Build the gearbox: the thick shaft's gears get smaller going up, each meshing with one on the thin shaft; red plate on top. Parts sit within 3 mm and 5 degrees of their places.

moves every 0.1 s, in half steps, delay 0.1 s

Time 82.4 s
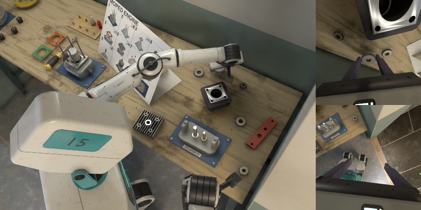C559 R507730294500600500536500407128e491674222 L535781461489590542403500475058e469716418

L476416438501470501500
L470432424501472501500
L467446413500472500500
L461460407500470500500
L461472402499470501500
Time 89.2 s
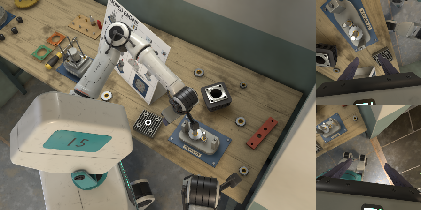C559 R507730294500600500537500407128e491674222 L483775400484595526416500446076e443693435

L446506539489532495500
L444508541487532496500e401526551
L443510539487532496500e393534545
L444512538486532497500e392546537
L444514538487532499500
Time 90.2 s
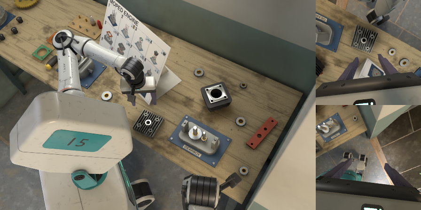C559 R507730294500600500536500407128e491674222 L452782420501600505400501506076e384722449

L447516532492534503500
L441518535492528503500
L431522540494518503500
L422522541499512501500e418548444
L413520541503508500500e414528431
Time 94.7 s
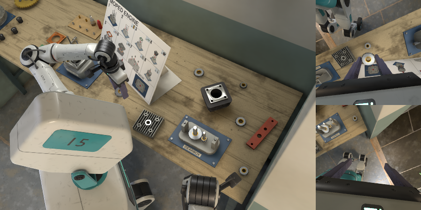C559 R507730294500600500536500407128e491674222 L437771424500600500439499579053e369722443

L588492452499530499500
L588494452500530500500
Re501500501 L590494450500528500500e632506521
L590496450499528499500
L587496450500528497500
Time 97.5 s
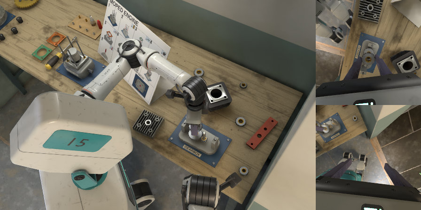C559 R507730294500600500536500407128e491673222 L506773385500600500515500599053e453721436

L497510503
L499510501
L500512500
L500514500
L500518500
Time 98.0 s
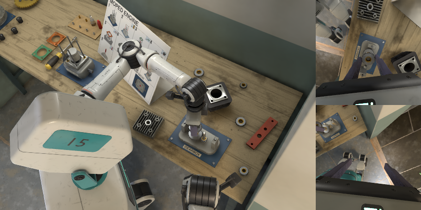C559 R507730294500600500536500407128e491673222 L506777386500600500515500599053e452723436

L500522500
L500526500
L499526499
L500526500
L500526500
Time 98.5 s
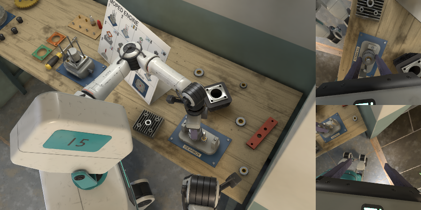C559 R507730294500600500536500407128e491673222 L506785386500600500515500599053e452726437

L500522500
L500516500
L500512500
L500508500
hold
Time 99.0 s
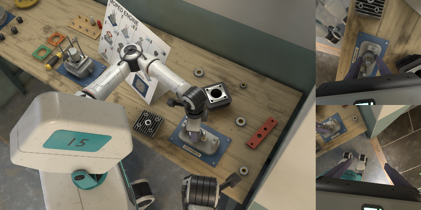C559 R507730294500600500537500407128e491673222 L506788386500600500515500599053e451728437

hold
hold
L500500500500500500515
hold
hold
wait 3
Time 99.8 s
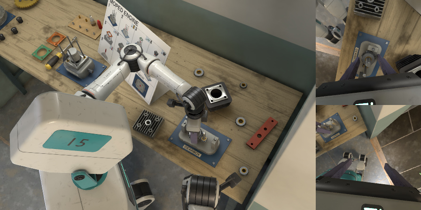C559 R507730294500600500536500407128e491673222 L506789386500600500515500599068e451728437

L500488500
L500466500
L504440504500496497500
L513418512500488494500
L529420531500480492487
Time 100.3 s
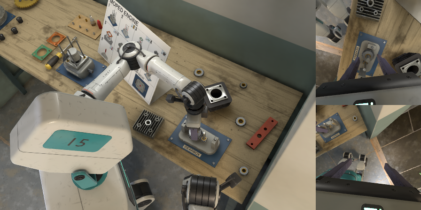C559 R507730294500600500536500407128e491673222 L507776387502600500510500599068e451723437

L548440551500474489500
L562460568500470486500
L569476575501470484500
L571488576503470486500
L574498576504470484500
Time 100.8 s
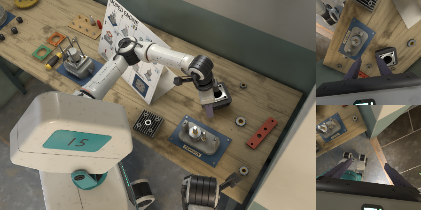C559 R507730294500600500537500407128e491673222 L524766405514599502483500599055e450719437

L575506578504470484500
L574512576505470486500
L574518576507470484500
L574522576507470484500
L571530576508470486500
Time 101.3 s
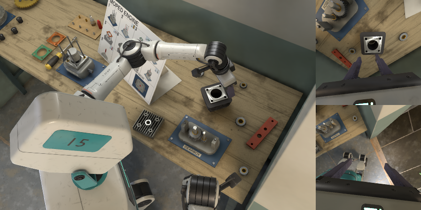C559 R507730294500600500536500407128e491673222 L544769426525596512455501590055e455720433

L569538572511470486500
L566546567511470486500
L561558561510472487500
L548562549508476489500
L529556528508480491500
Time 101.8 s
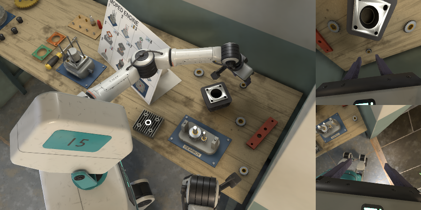C559 R507730294500600500536500407128e491673222 L560782444529592526433500574055e465725424

L516540512507488493500
L507524504504494496500
L503510500
hold
hold
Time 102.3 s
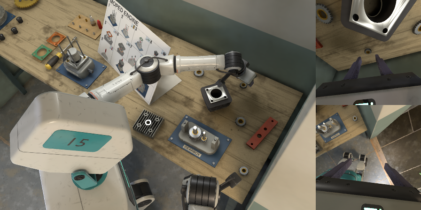C559 R507730294500600500537500407128e491673222 L562788446530590531428500570055e467728422

hold
hold
L497518500
L497534500
L497538500
L499534499
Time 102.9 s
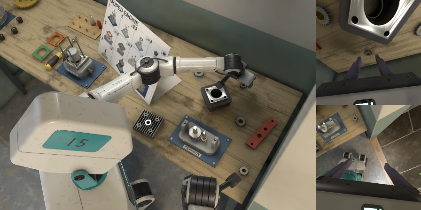C559 R507730294500600500537500407128e491673222 L562793446530590531428500570055e466731422

L499526499
L500516500500500500460
L501508501500500500460
L500504500500500500460
L499502499500500500460
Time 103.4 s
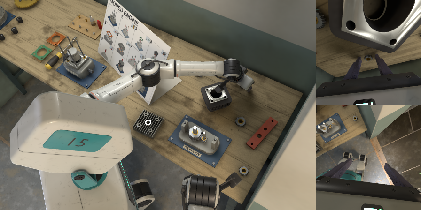C559 R507730294500600500536500407128e491673222 L562798445530590531428500570032e466733422

L500500500500500500468
hold
hold
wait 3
L500482500
L497458500
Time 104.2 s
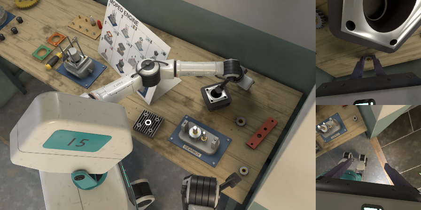C559 R507730294500600500537500407128e491673222 L562797445530590531428500570031e466732422

L489430500499502501500
L479412499497502503500
L466408492497500503500
L453416483497500503500
L441432469
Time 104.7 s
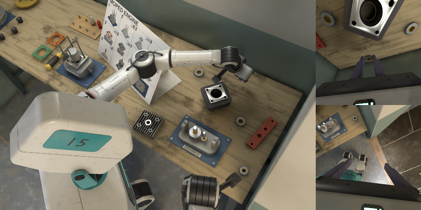C559 R507730294500600500537500407128e491673222 L556777444530591530429500570031e460722430

L434448459499494501500
L440466453499482501500
L447482452499470501500
L452492451500464503500
L455494451500464503500
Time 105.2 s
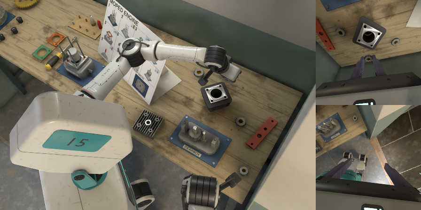C559 R507730294500600500536500407128e491673222 L538766431523591534417500556031e454718435

L458496448499464501500
L461500446500464500500
L462500447500464500500e518480481
L465500447499464501500e514464480
L466500445499464501500e516458474
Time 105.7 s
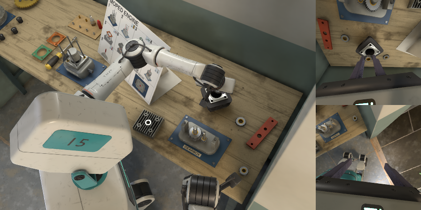C559 R507730294500600500537500407128e491673222 L529765418512591540404500528031e458713430

L469502445500464500500e516458471
L471500447500464500500e516458469
L471500447499464501500e516460466
L473500447499464501500e519466463
L478498448500466500500e519472463
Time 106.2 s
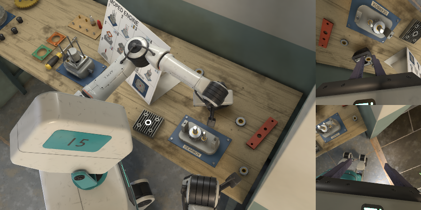C559 R507730294500600500537500407128e491673222 L519765402496591541401500490031e463702421

L481498448500466500500e518474461
L482498449500464500500e515472459
L483496451500464500500e515476459
L486492454500464500500e512476459
L489492456500466500500e512476459
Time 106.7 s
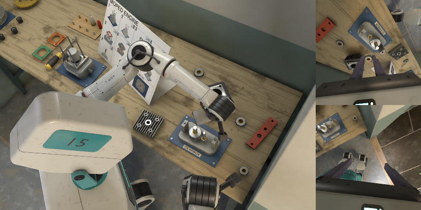C559 R507730294500600500536500407128e491673222 L515764389483591538408500460031e468695409

L492492459500466500500e511480460
L497492466500466500500e511482460
L499496472500466500500e511492466
L504508484501466501500
L506522497503468503500
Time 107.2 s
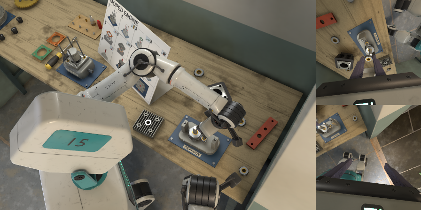C559 R507730294500600500536500407128e491673222 L514763380471591531426500432031e471693399

L504532504501480501500
L501536504500492500500
L500526503
L500516500
L500508500
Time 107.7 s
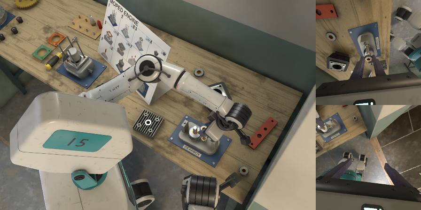C559 R507730294500600500537500407128e491673222 L514770380466590528436500423031e473697399

L500506500
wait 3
L500500500
hold
hold
L501504499500498500500
L501508499500496500500
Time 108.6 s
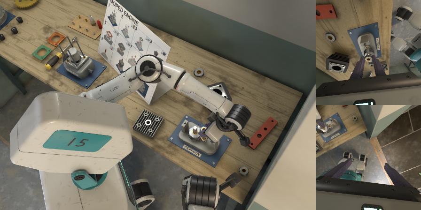C559 R507730294500600500536500407128e491673222 L514772380467590528436500423031e474698399

L501510499
L501512499
L500512500
L500514500
L500520500
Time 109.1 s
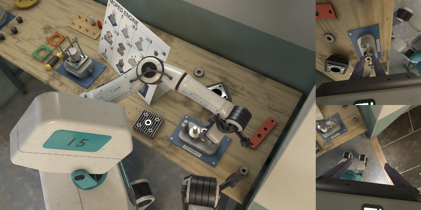C559 R507730294500600500536500407128e491673222 L515775380466590527437500422031e474700399

L500524500
L500526500
L500528500
L500528500
L500526500
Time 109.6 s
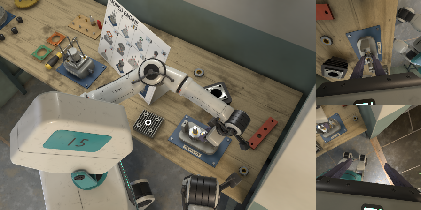C559 R507730294500600500537500407128e491673222 L515783380466590527437500422031e475703400

L500522500
L500518500
L500514500
L500508500
L500504500
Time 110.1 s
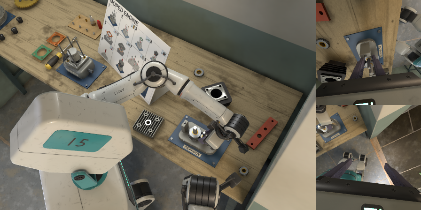C559 R507730294500600500537500407128e491673222 L515787380466590527437500422031e476706400

hold
hold
L500500500
hold
hold
hold
L500500500500500500516
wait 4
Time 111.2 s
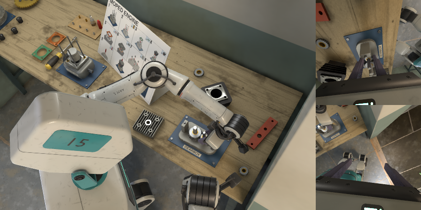C559 R507730294500600500536500407128e491673222 L515787380466590527437500422047e476706400

hold
L500492500
L500472500
L500448506
L500426523500504500500
L500424547500508500523
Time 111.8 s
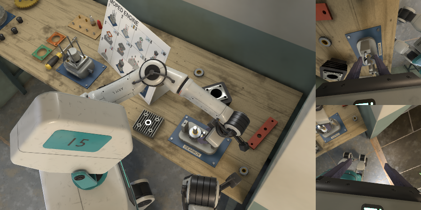C559 R507730294500600500537500407128e491673222 L515777382467590528436500423047e474700401

L499444574501512501500
L500466595501512501500
L501482603500512500500
L501494606500512500500
L499502605501512501500
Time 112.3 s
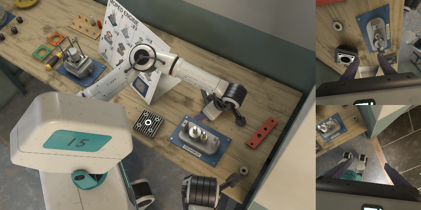C559 R507730294500600500537500407128e491674222 L515767404470590531429500430070e466696414

L499508605501512501500e474502539
L501512606501512499500e475504537
L501516606501512499500e477510536
L501522603500512500500
L501526600500510500500
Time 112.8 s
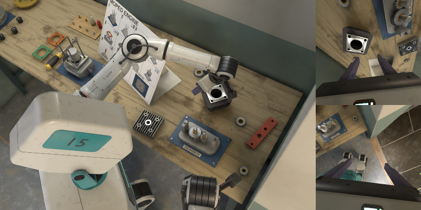C559 R507730294500600500536500407128e491673222 L514771433473590534421500439070e459699424

L499530599
L502536596
L500544592
L500550578
L500548555
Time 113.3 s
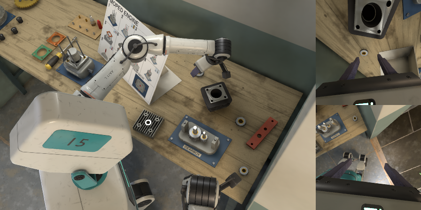C559 R507730294500600500536500407128e491673222 L514781460474590535419499441070e459709428

L502538530501502499500
L503522511
L501510504
hold
hold
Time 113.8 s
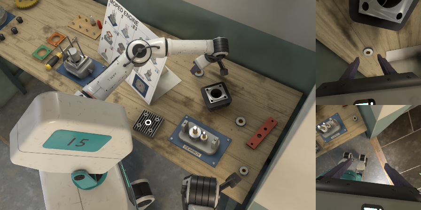C559 R507730294500600500536500407128e491673222 L514788466474590535419500442070e459712429

hold
L499516499
L497532497
L499538499e501526504
L499536499
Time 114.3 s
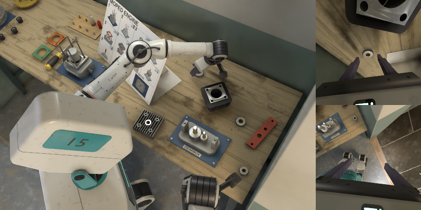C559 R507730294500600500536500407128e491673222 L514794466475590535419500442070e459716429

L497526500
L500516500500500500460
L500508500500500500460
L501506499500500500460
hold
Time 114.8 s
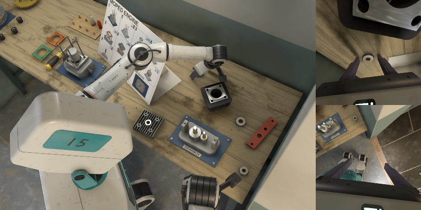C559 R507730294500600500537500407128e491673222 L514798466474590535419500441049e460718429

L500500500500500500460
L500500500500500500490
L500500500500500500490
L500500500500500500490
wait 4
L501482499
L500460494
L498434482
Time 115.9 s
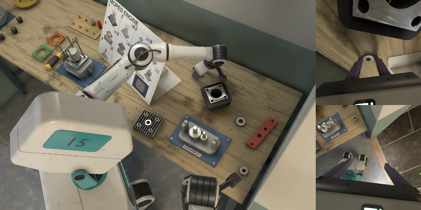C559 R507730295500600500537500407128e491674222 L514796465474590535419500442047e459716430

L495420465
L495422445
L492432431
L491444420499496501500
L490454413499492501500
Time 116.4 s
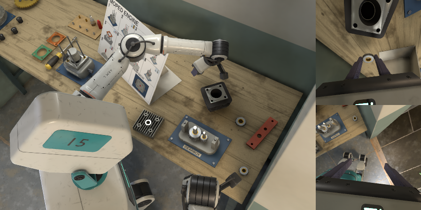C559 R507730294500600500536500407128e491673222 L513776452475590536419501441047e455704430

L490464407500490500500
L491472405500490500500
L492476404499490501500
L491482403499490501500e521480470
L490486401499488501500e521480467
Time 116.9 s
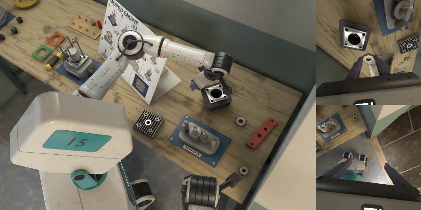C559 R507730294500600500537500407128e491673222 L510767423471590533425500434047e458697424

L490490401500488500500
L490496401500490500500
L490500401499490501500e525480454
L491506403499490501500e524478449
L493510410500490500500
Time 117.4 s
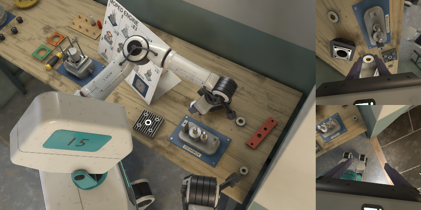C559 R507730295500600500537500407128e491673222 L507766398468590530432500427047e465693412

L493516435500492500500
L496520463499494499500
L498518484
L499512496
L500508500
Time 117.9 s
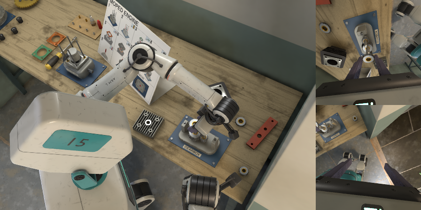C559 R507730294500600500537500407128e491673222 L506771386467590528436500423047e468694408

L501504501
L501502501
hold
hold
L500500500
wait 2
L500504500
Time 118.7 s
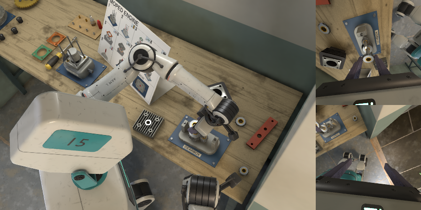C559 R507730294500600500536500407128e491673222 L506772386467590528436500423047e468695409

L501508499
L501510499
L500510500
L499512499
L500514500
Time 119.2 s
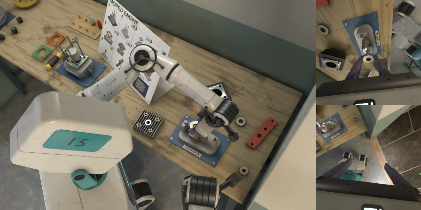C559 R507730294500600500536500407128e491673222 L506774386467590528436500423047e469696409

L500518500
L500524500
L500526500
L500526500
L500522500
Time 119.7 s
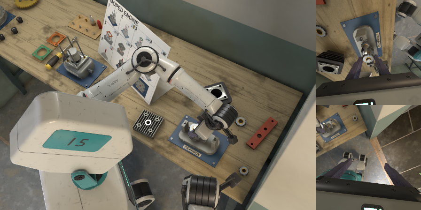C559 R507730294500600500536500407128e491673222 L506781386467590528436500423047e470700409

L500518500
L500512500
L500508500
hold
hold
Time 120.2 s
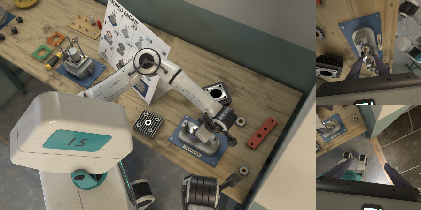C559 R507730294500600500537500407128e491673222 L506784386467590528436500423047e471701409

L500500500
hold
hold
hold
L500500500500500500515
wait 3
L500492500
L500470500
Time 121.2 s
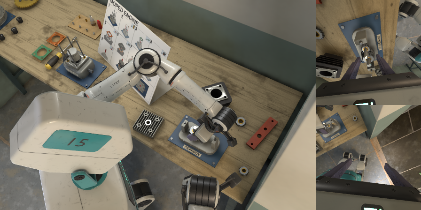C559 R507730294500600500536500407128e491673222 L506784386467590528436500423062e471701409

L513456490496500496500
L542458465486498483500
L565468444480496475497
L575484436477494472500
L581496433477494472500
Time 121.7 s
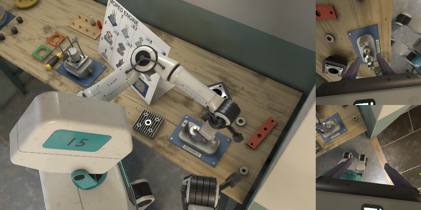C559 R507730294500600500536500407128e491673222 L519774375481597515438500422059e470698407

L581504433478496471500
L579510435477496469500
L579516435477496469500
L578524436477496469500e510518493
L574536438478494468500
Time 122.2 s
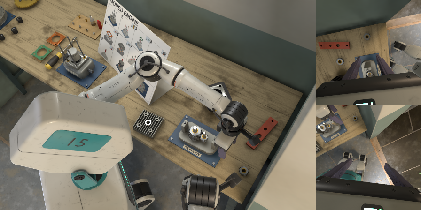C559 R507730294500600500537500407128e491673222 L538777359505600496441500419059e474702404

L561546448481496471500
L542548465485498478500
L522540483488498483500
L508526494493498490500
L501512499
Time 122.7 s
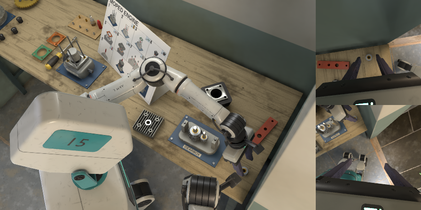C559 R507730294500600500537500407128e491673222 L551787349526595482444500417059e475709406

hold
hold
hold
L497516500
L497532500
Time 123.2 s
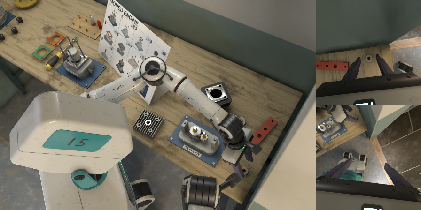C559 R507730294500600500536500407128e491673222 L550791348527595482444500417059e475710406

L497540500
L499536499
L499526499
L500516500500500500460
L500510500500500500460
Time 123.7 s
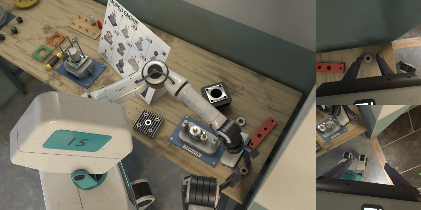C559 R507730294500600500536500407128e491673222 L550798348527595482444500417059e475714406

L500504500500500500460
L500502500500500500460
L500500500500500500463
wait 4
L500482500500502500500
L497460503
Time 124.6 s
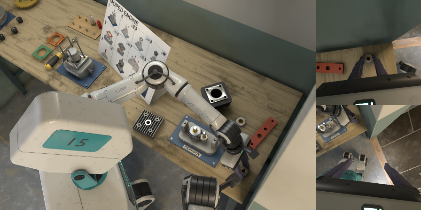C559 R507730294500600500537500407128e491673222 L550797348526595482443500418037e475714406

L489434512500506500500
L476418522500508500500
L461418535500510500500
L449430545500510500500
L439444552499510501500
